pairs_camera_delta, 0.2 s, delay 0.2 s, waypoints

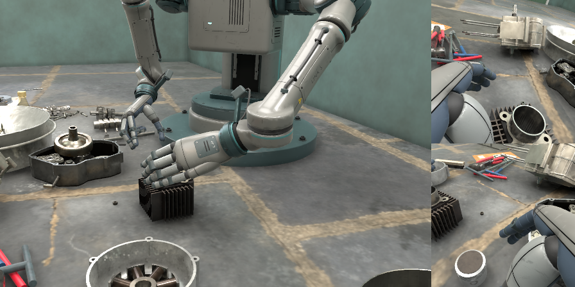R -182 -10 1046, 39 91 -14, -72 21 -67, 74, tips 15 3 122, 24 92 122, 6 92 123, -9 31 78, -18 32 71. L -75 40 790, -37 38 85, 89 -13 44, 93, tips 15 26 115, 21 -118 110, 4 -120 114, -13 -121 110, -29 -115 87. Camera 420, 2 -95 -32

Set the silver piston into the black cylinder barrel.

R: position x=+13 y=+31 z=-17 rotation rx=+0.0 ry=+0.1 rz=+0.0 grip=-11 thumb thumb_x=+0 thumb_y=+7 thumb_z=+0 index index_x=+0 index_y=-4 index_z=+1 middle middle_x=+0 middle_y=-4 middle_z=+0 ring ring_x=+0 ring_y=+0 ring_z=-1 little little_x=+1 little_y=+0 little_z=-1 | L: position x=-15 y=+29 z=+22 rotation rx=-0.1 ry=-0.3 rz=-0.1 thumb thumb_x=+0 thumb_y=-5 thumb_z=+2 index index_x=+0 index_y=+4 index_z=+2 middle middle_x=+0 middle_y=+3 middle_z=+1 ring ring_x=+0 ring_y=+3 ring_z=+2 little little_x=+1 little_y=+3 little_z=+3
